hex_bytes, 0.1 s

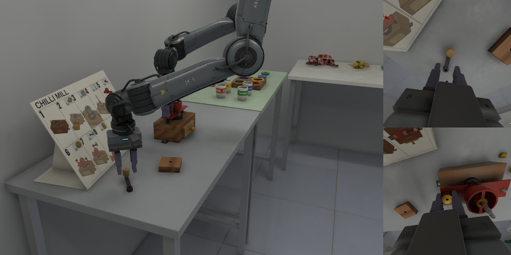R -93 467 1274, 0 100 0, 33 0 94, 24. L -195 519 928, 0 100 0, 95 0 31, 34. Base. Camera 581, 0 38 92, 100 0 0

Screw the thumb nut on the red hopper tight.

800800800804807ACEFF6800800800800800800A47800800800
